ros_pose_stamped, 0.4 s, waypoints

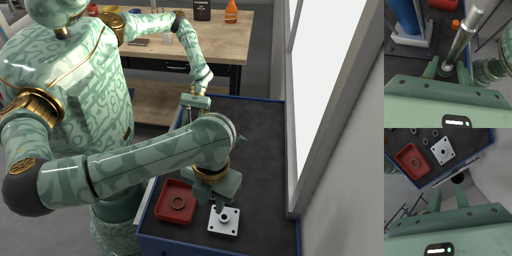R 518 -324 242, 0 0 -100, 95 -32 0, 32. L 362 97 37, -7 -79 -62, -100 8 0, 44. Base. Camera 575 -636 795, -19 68 -71, 97 22 -5
right_pose: {position: {x: 0.5179, y: -0.3245, z: 0.2424}, orientation: {x: 0.811, y: 0.585, z: -0.001, w: 0.001}}
right_gripper: {position: 0.0324}
left_pose: {position: {x: 0.3622, y: 0.0967, z: 0.0370}, orientation: {x: 0.609, y: -0.661, z: 0.295, w: 0.324}}
left_gripper: {position: 0.0444}
base: {forward: 0.0000, left: 0.0000, turn_left: 0.000}

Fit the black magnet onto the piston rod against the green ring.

right_pose: {position: {x: 0.5171, y: -0.3250, z: 0.2421}, orientation: {x: 0.811, y: 0.585, z: -0.001, w: 0.001}}
left_pose: {position: {x: 0.3624, y: 0.0965, z: 0.0366}, orientation: {x: 0.611, y: -0.659, z: 0.293, w: 0.326}}
left_gripper: {position: 0.0704}
base: {forward: 0.0000, left: 0.0001, turn_left: 0.000}
